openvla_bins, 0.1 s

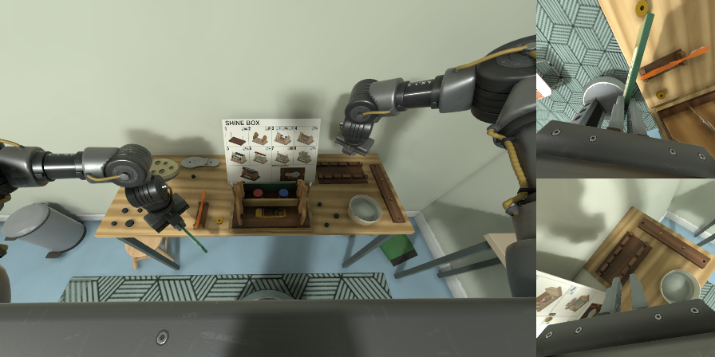R 316 -104 725, 32 21 92, 77 51 -38, 16. L -298 160 648, 3 62 79, 63 -63 46, 7. Base. Camera 1564, 0 -60 -80

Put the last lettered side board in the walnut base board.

128 128 128 128 128 128 37 146 126 125 128 116 112 1 128 128 128
